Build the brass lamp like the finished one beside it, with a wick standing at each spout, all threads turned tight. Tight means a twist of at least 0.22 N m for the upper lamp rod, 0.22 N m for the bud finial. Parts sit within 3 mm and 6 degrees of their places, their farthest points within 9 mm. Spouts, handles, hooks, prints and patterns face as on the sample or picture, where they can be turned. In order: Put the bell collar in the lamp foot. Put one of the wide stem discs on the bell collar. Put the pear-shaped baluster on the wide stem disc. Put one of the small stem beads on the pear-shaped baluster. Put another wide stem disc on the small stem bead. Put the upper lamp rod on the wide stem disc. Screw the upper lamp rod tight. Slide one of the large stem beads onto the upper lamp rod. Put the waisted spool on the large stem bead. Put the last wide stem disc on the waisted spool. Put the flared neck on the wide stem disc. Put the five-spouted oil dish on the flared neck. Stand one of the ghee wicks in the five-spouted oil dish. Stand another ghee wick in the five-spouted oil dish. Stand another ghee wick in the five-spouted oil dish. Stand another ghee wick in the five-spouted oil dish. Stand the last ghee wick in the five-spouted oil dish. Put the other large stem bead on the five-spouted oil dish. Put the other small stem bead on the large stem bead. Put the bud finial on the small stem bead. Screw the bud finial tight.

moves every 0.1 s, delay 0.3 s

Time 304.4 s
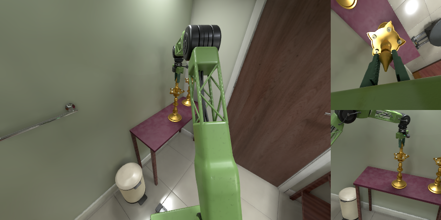C535 R525599497500600500540500408031e533511385 E491535

hold
R500500500500499500517
hold
hold
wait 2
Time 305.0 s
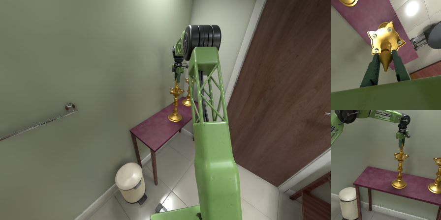C535 R525599497500600500545500411031e533511385 E491535

hold
R500500500500500500460
R500500500500500500460
R500500500500500500460
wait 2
R500500500500500500460
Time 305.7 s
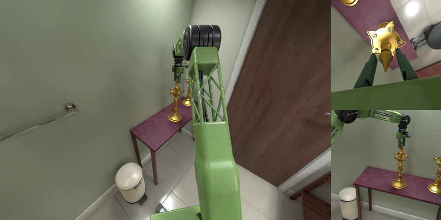C535 R525599497500600500545500411048e533511385 E491535

R500500500500500500490
R500500500500500500490
R500500500500500500490
hold
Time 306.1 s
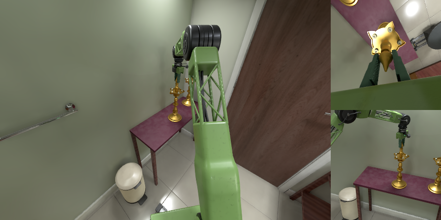C535 R525599497500600500545500411031e533511385 E491535

R500500500500501500500
R500500500500504500500
R500500500500507500500
R500500500500509500500
R500500500500508500500
R500500500500505500500
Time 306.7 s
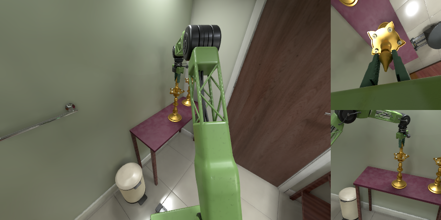C535 R525599497500600500544500410031e533511385 E491535

hold
hold
R500500500500505500500
R500500500500507500500
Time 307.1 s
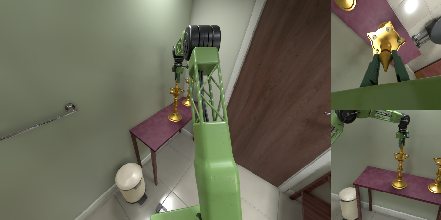C535 R525599497500600500535500407031e533511385 E491535

R500500500500506500500
hold
hold
R500500500500501500510
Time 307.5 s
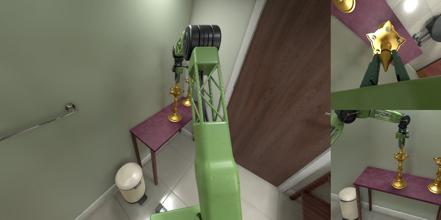C535 R525599497500600500531500405031e533511385 E491535

hold
hold
hold
hold
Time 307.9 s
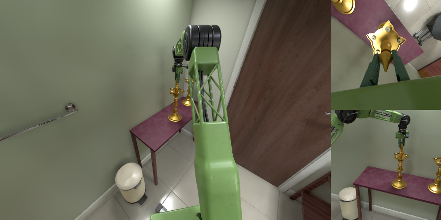C535 R525599497500600500529500404031e533511385 E491535

hold
R500493500
R500484500
R500471500
R500463499
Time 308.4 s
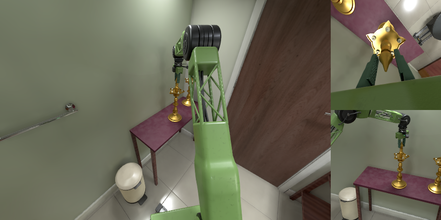C535 R525599497500600500528500404041e533511385 E491535

R501460493
R501463486
R502468474
R503476464
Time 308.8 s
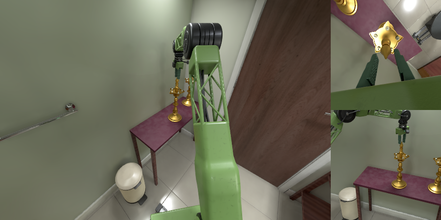C535 R525588497500600500528500404041e534509383 E491535

R503480462
R503485467
R502490477
R501493485
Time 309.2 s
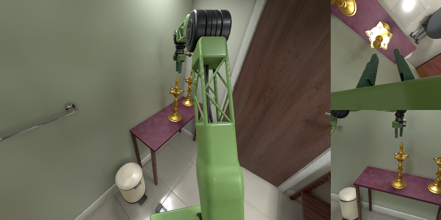C535 R526574487500600501528501404041e534500371 E491535

R500497493
R500499498
hold
hold
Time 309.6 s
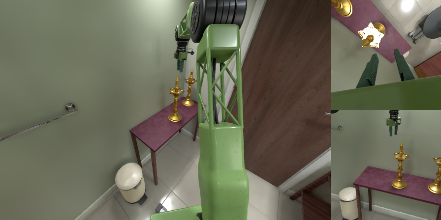C535 R527569475500600501528501404041e535492361 E491535

hold
hold
hold
hold
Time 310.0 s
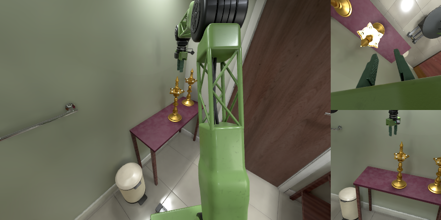C535 R527569475500600500528500404041e535492360 E491535

hold
hold
hold
hold
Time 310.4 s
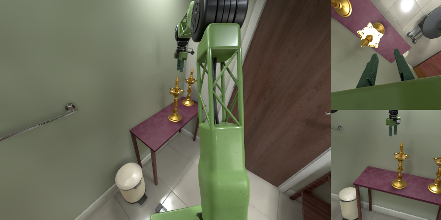C535 R527569475500600500528500404041e535492360 E491535

hold
hold
hold
hold
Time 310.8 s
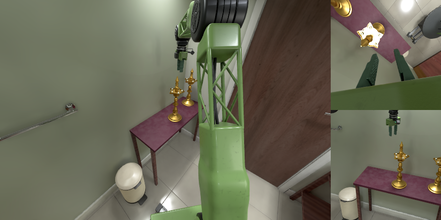C535 R527569475500600500528500404041e535492360 E491535

done
